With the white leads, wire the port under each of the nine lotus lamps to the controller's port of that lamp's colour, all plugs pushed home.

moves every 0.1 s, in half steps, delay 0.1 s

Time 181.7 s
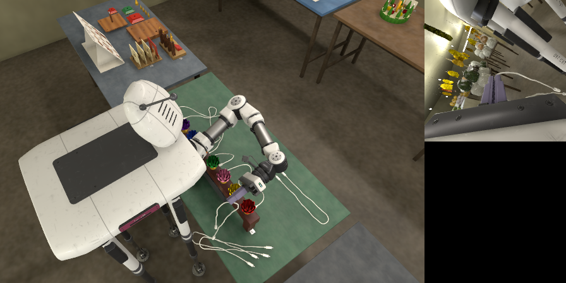C555 R504745352422519441471573561002e520752469

hold
hold
hold
hold
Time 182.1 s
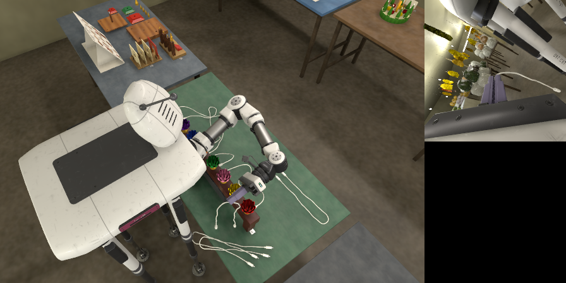C555 R504745352422519441471573561002e520752469

hold
hold
hold
hold
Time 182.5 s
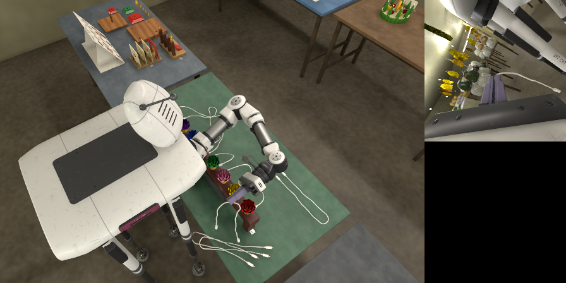C555 R504745352422519441471573561002e520752469

hold
hold
hold
hold
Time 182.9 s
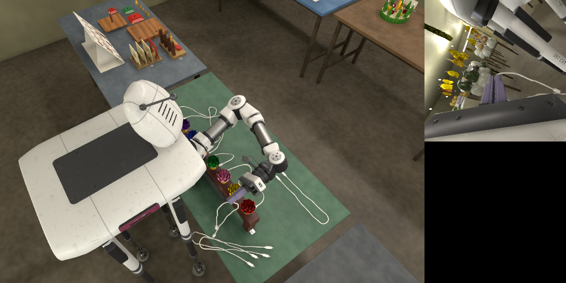C555 R504745352422519441471573561002e520752469

hold
hold
hold
hold
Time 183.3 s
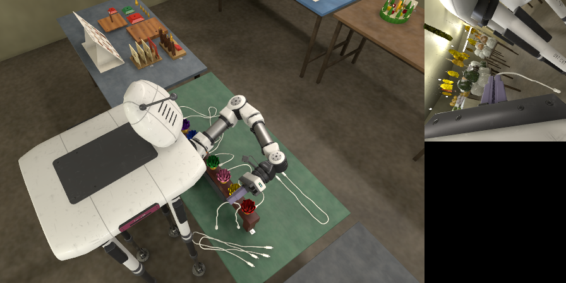C555 R504745352422519441471573561002e520752469

hold
hold
hold
hold
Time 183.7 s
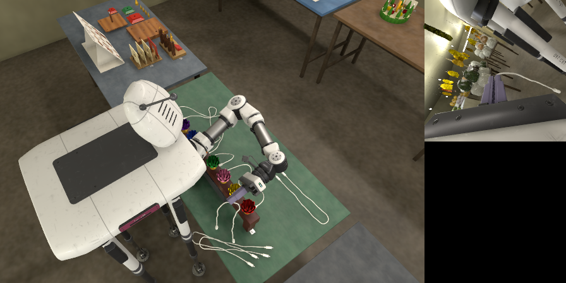C555 R504745352422519441471573561002e520752469

hold
hold
hold
hold
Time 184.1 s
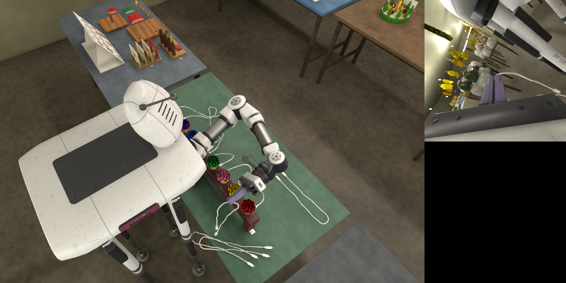C555 R504745352422519441471573561002e520752469

hold
hold
hold
hold
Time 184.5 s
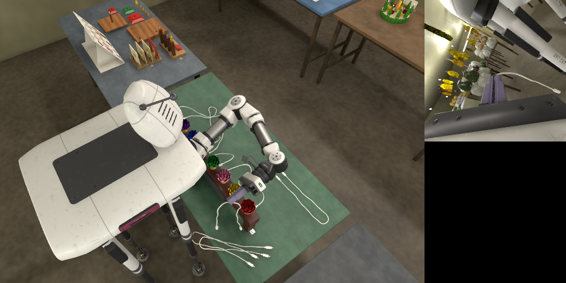C555 R504745352422519441471573561002e520752469

hold
hold
hold
hold
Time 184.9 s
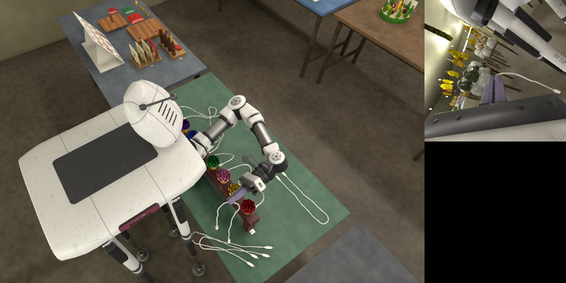C555 R504745352422519441471573561002e520752469

hold
hold
hold
hold
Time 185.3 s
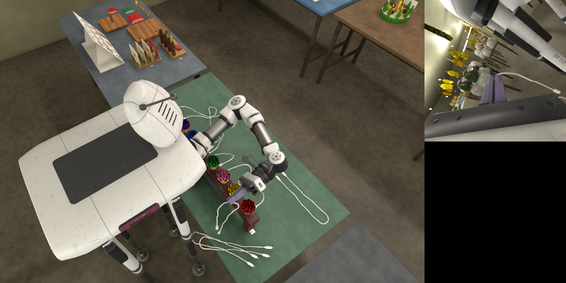C555 R504745352422519441471573561002e520752469

hold
hold
hold
hold
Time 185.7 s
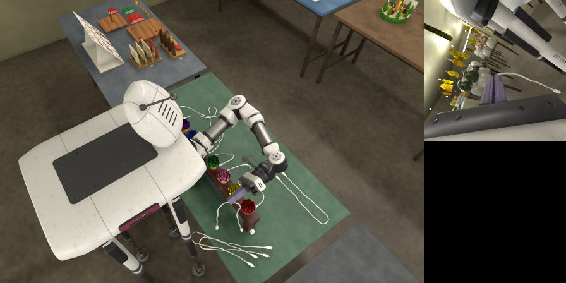C555 R504745352422519441471573561002e520752469

hold
hold
hold
hold
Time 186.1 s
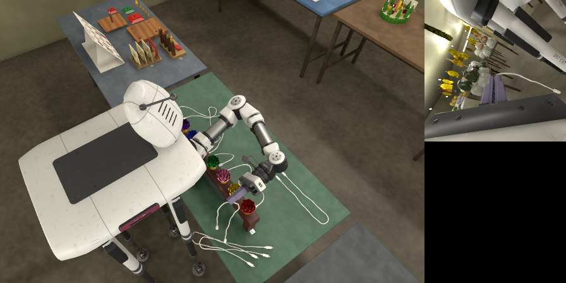C555 R504745352422519441471573561002e520752469

hold
hold
hold
hold
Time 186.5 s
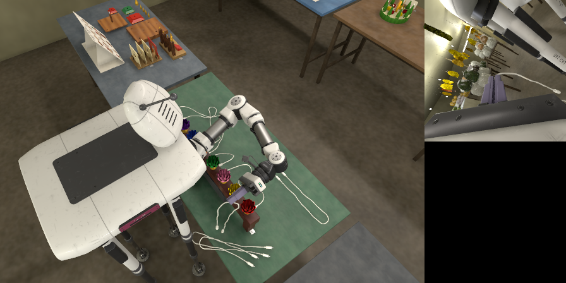C555 R504745352422519441471573561002e520752469

hold
hold
hold
hold
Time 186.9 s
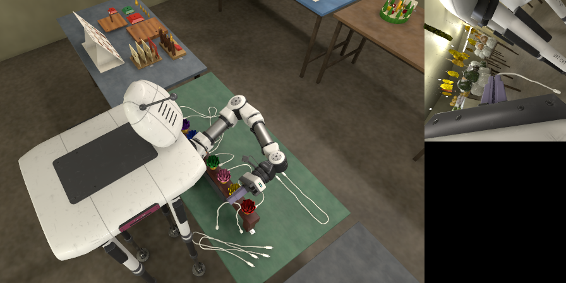C555 R504745352422519441471573561002e520752469

hold
hold
hold
hold
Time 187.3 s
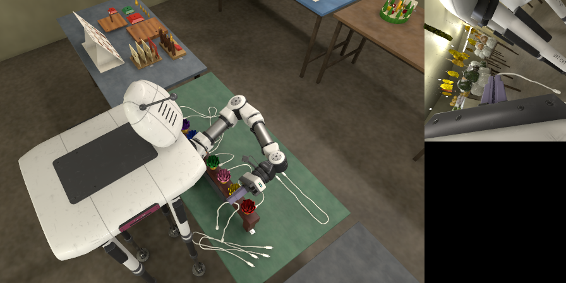C555 R504745352422519441471573561002e520752469

hold
hold
hold
hold
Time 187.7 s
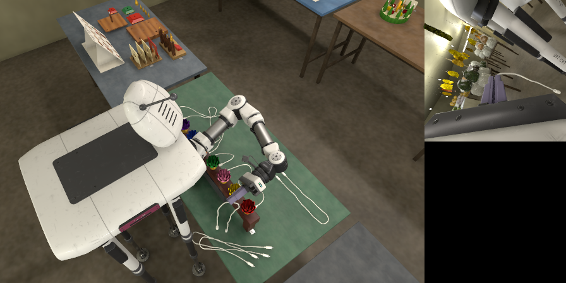C555 R504745352422519441471573561002e520752469

hold
hold
hold
hold
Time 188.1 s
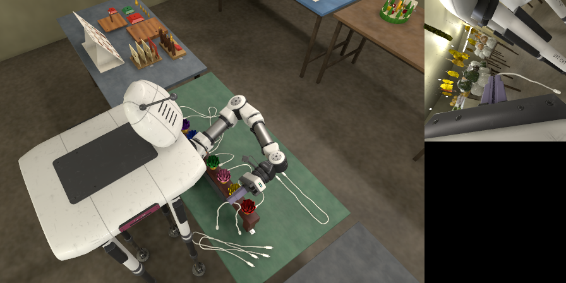C555 R504745352422519441471573561002e520752469

hold
hold
hold
hold
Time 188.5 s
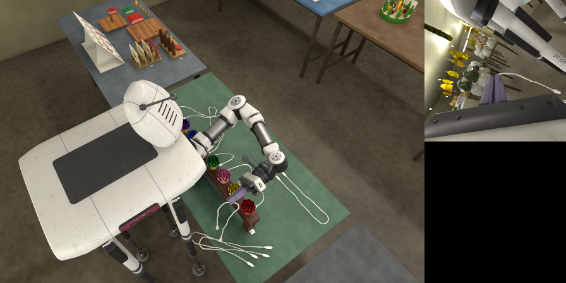C555 R504745352422519441471573561002e520752469

hold
hold
hold
hold
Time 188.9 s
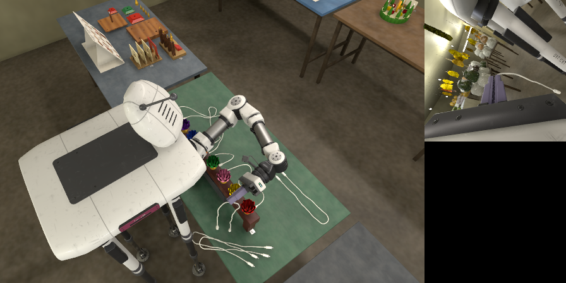C555 R504745352422519441471573561002e520752469

hold
hold
hold
hold
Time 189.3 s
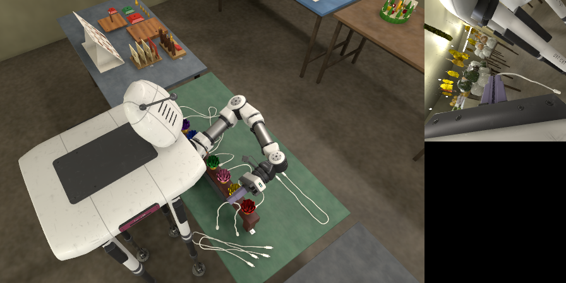C555 R504745352422519441471573561002e520752469

hold
hold
hold
hold
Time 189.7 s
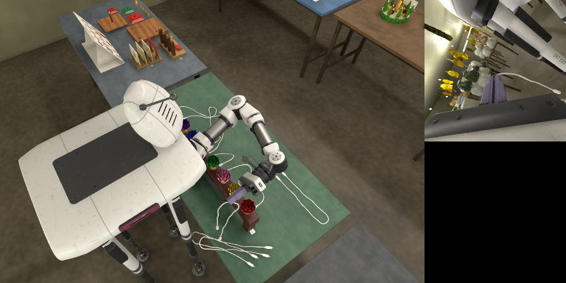C555 R504745352422519441471573561002e520752469

hold
hold
hold
hold
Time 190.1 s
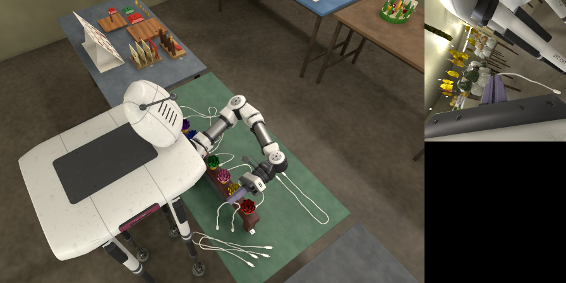C555 R504745352422519441471573561002e520752469

hold
hold
hold
hold
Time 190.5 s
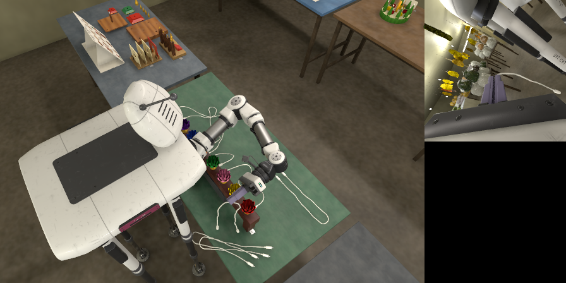C555 R504745352422519441471573561002e520752469

hold
hold
hold
hold
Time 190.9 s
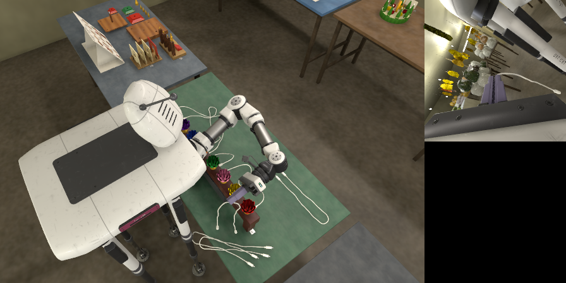C555 R504745352422519441471573561002e520752469

hold
hold
hold
hold
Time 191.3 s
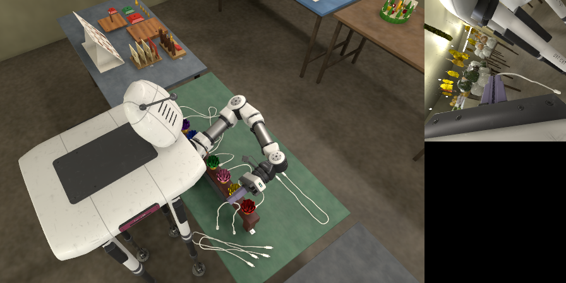C555 R504745352422519441471573561002e520752469

hold
hold
hold
hold
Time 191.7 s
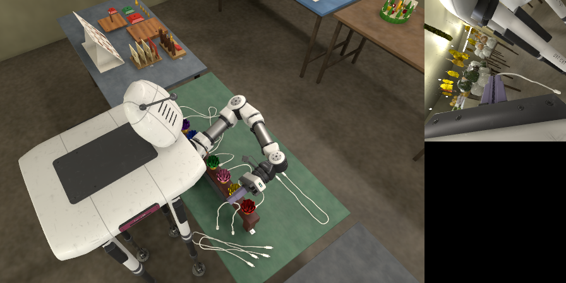C555 R504745352422519441471573561002e520752469

hold
hold
hold
hold
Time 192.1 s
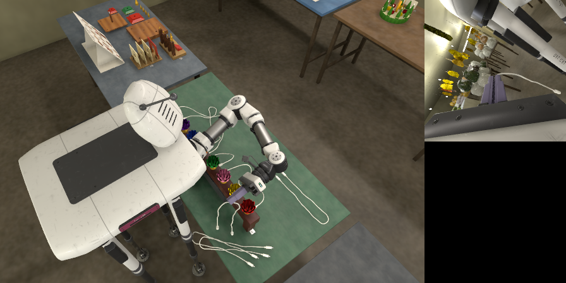C555 R504745352422519441471573561002e520752469

hold
hold
hold
hold
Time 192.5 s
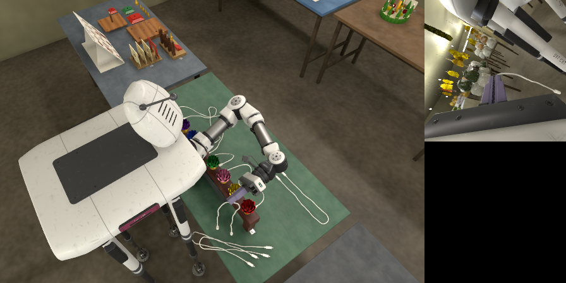C555 R504745352422519441471573561002e520752469

hold
hold
hold
hold
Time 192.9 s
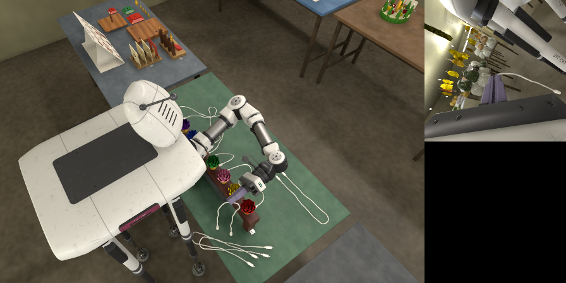C555 R504745352422519441471573561002e520752469

hold
hold
hold
hold
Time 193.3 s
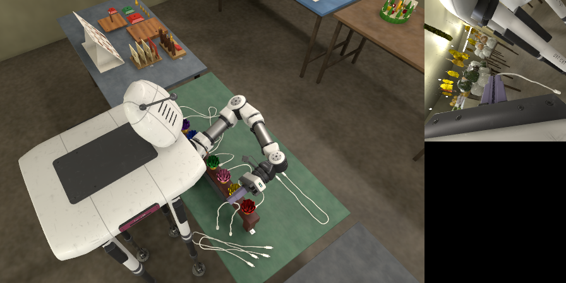C555 R504745352422519441471573561002e520752469

R500488500e497486498
R500472500
R499450502497500501500
R497432505496500503500e497484496
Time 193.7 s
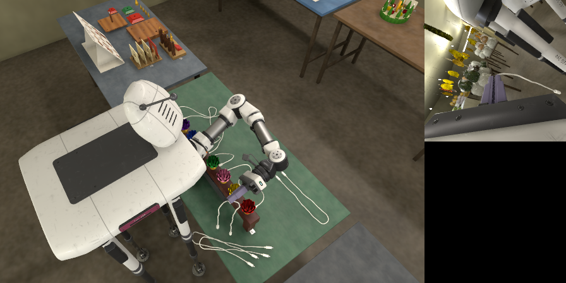C555 R504741352422519441471574561002e519750469

R495414509494496506500e488474500
R491400516492494509500e481476510
R490396522493488517500e469482522
R490400526494482522500e458488534
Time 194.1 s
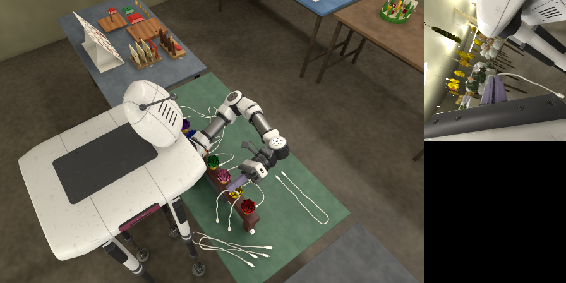C555 R503722354423513437466575557002e517745469

R491412532497478526500e449496542
R496428539499476530500e440502546
R506442551499476530500e434516552
R517450564498478529500e429522552
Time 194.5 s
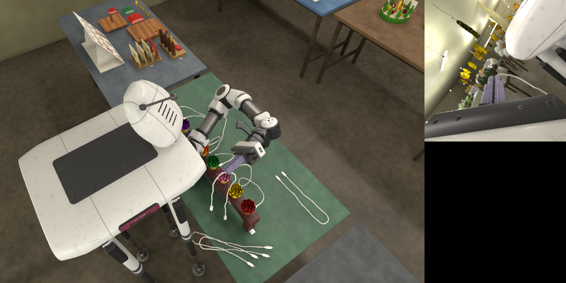C555 R502704362434498425443566548002e506743477

R527460579494480527500e425530552
R531470591492480523500e425538547
R537482597493480521500e422544545
R540492596494478522500e422540537
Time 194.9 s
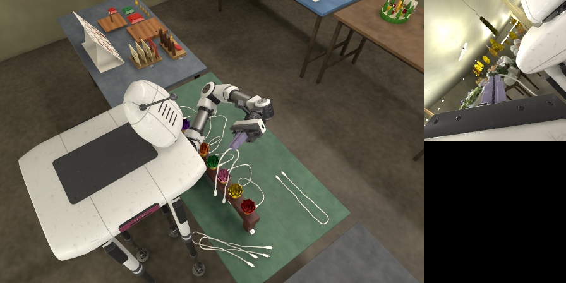C555 R507696380449483416425556535002e490749488

R542496597494478522500e423538530
R542498597494478519500e427534523
R542498597495478520500e428524517
R545500596497478521500e429516513
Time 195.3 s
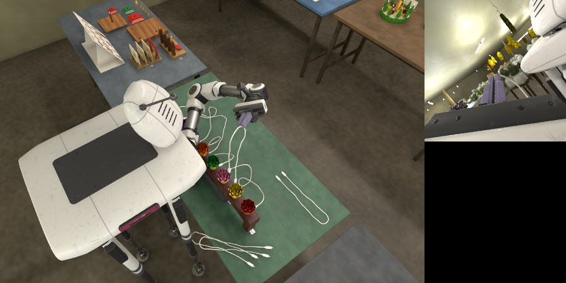C555 R516695401467472410412544519002e473758495

R545504596497476521500e433514508
R543510595497476521500e437516506
R541522594499476522500e439512502
R540536591498474524500e434512499
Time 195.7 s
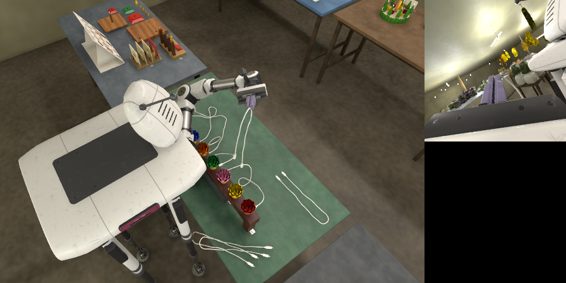C555 R525697423488466407404529501002e458761497

R538552583499474522500e435514498
R534564574499474522500
R530576565497476521500
R526588556497476521500e440530492
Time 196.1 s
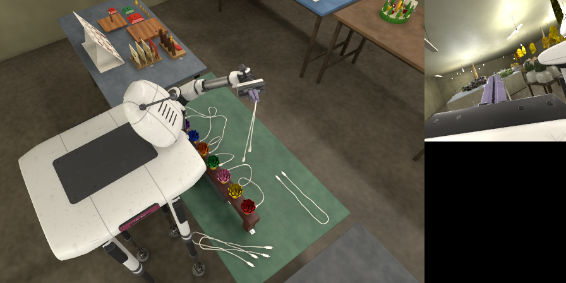C555 R532709440512465407402512482002e445765497

R523594545496478523500e440528489
R516594537494480522500e445528487
R515588531495482520500e451528489
R512580527496484519500
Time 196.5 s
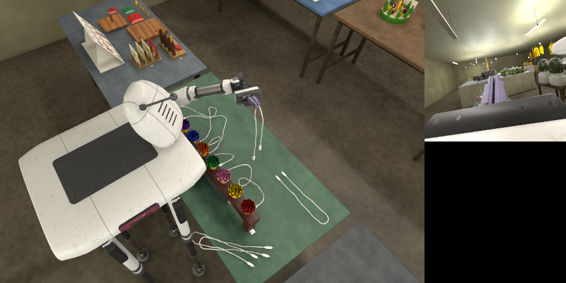C555 R537732451534464413406493466002e430774494

R511566522497488514500e471516491
R507552516496492511500
R508536511498494508500
R505522507500496504500
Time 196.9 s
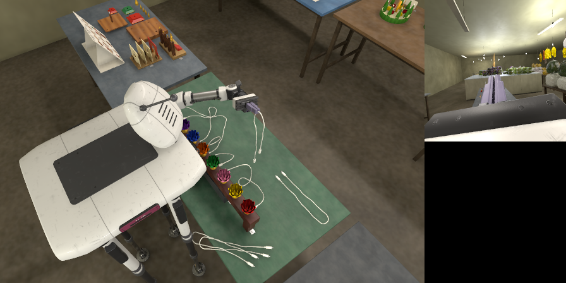C555 R538743454543465417410484460002e426777492

R503512504
hold
hold
hold
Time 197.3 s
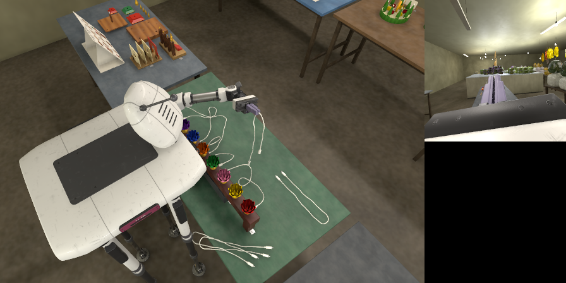C555 R539745455544466417410483459002e425778492

hold
hold
hold
hold
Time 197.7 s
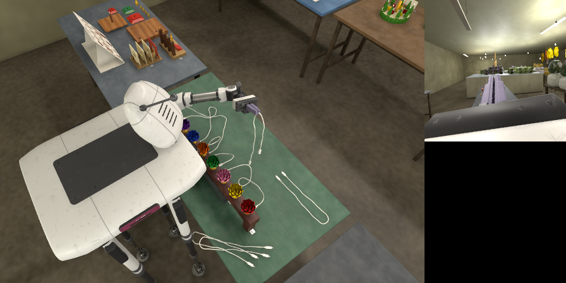C555 R539745455544466417410484459002e425778492

hold
hold
hold
hold
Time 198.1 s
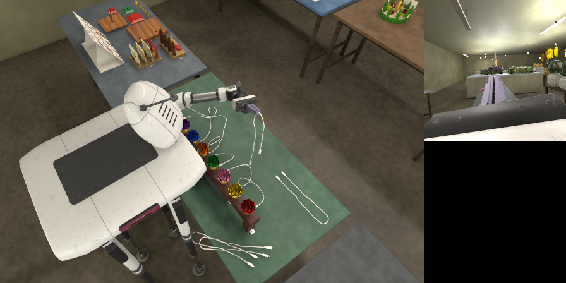C555 R539745455544466417410484459002e425778492

hold
hold
hold
hold
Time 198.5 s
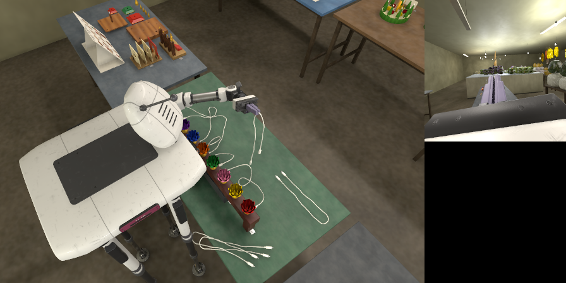C555 R539745455544466417410484459002e425778492

hold
hold
hold
R497514510501496503500
R494528522502492505500
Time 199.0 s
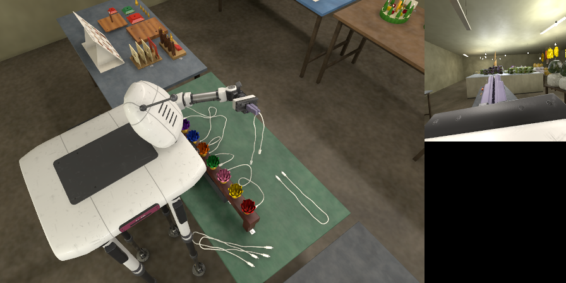C555 R539745455545466417411483459002e425778492

R492544535501490507500e470502488
R489556544501486510500
R487566555502482513500
R484572565503478515500
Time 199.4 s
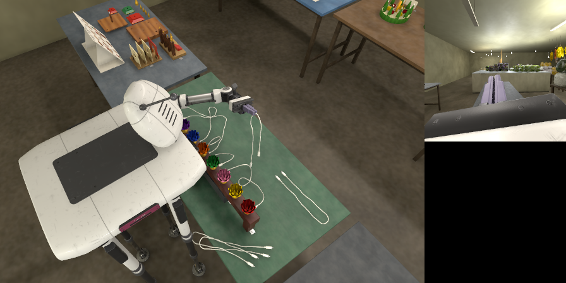C555 R536758465556471423417477449002e417779488

R483576571503476515500e454496476
R482578577505476516500
R480576581504476518500
R479572582504476518500
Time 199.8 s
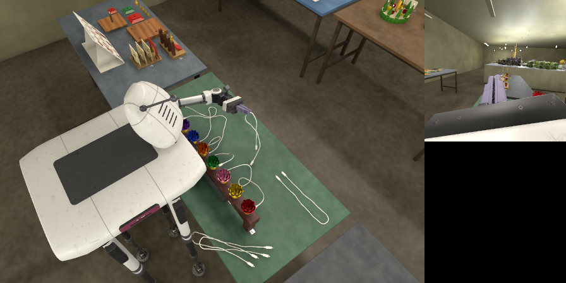C555 R532772479570479432429470436002e410779484

R479566587504476518500e477492485
R479558591505476516500e482484487
R477550595506474517500e488480493
R474546600506474517500e491478495
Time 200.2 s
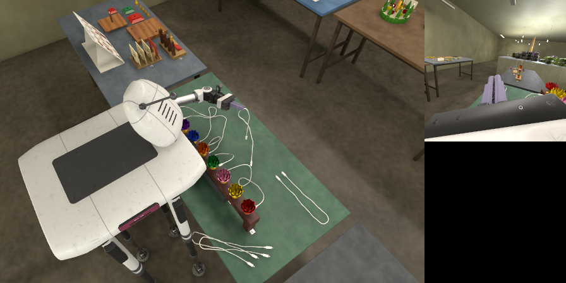C555 R527786498583490446446464424002e405778481

R473536604505476516500
R475528605505476516500
R475526605506476517500
R472522606507474516500e511478509
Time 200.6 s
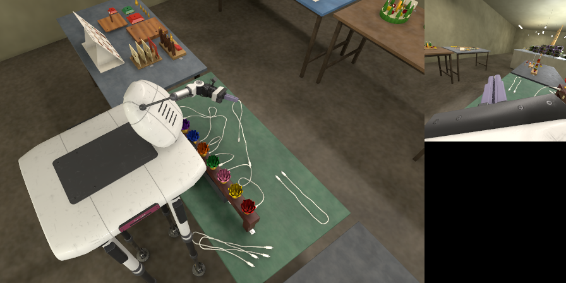C555 R521794521592503462466461414002e404774481

R472522608507474516500e512474507
R472526608507474516500e520482514
R472534606506474517500e523488515
R474542603505474519500
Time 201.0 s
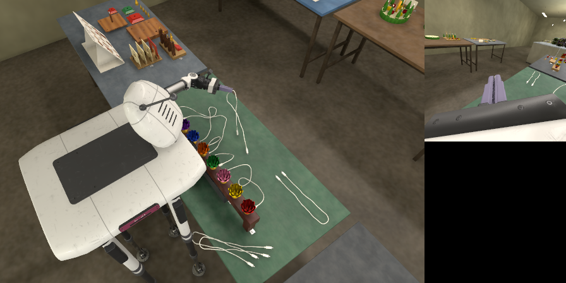C555 R514799544597516480487463408002e408770483

R476552596506472522500
R478562588507470525500
R482566573509472525500
R486566558509472525500
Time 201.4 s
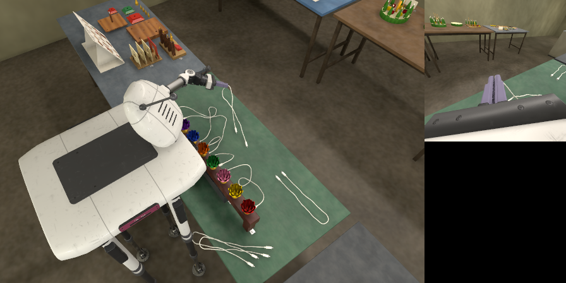C555 R508811564595533500512467406002e413769486

R489560549510472526500e510474503
R490556542510474526500
R489556540510476526500
R489560540510476526500
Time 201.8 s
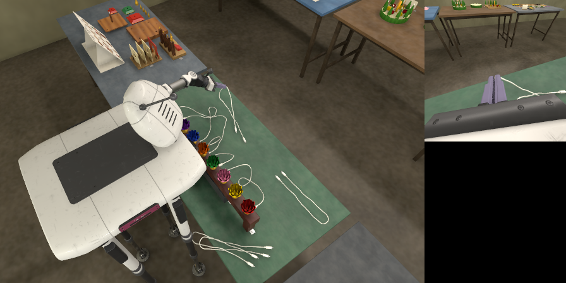C555 R505826575583551523537480409002e416764488

R490568542509476528500
R488578546508478530500
R487584548505482528500
R488586546503484523500
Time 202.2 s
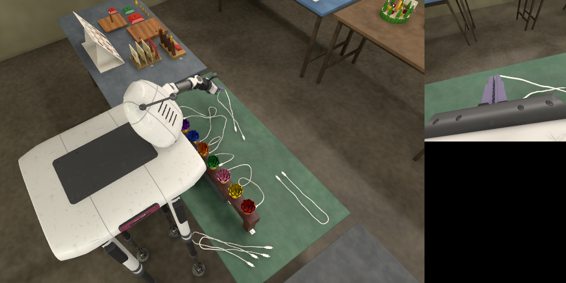C555 R503839584568564537552493415002e423762490

R490580538500488516500
R491568529499492511500
R493552521
R496542516501498503500
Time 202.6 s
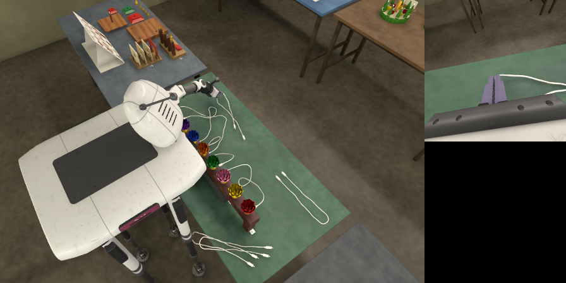C555 R500856592558570541559499419002e435772495

R498530512
R498520508
R498512503
R499506502
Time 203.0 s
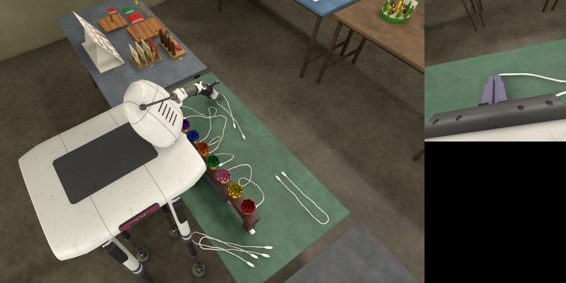C555 R500861594557571542559500419002e437776496

hold
hold
hold
R499500502500500500527
hold
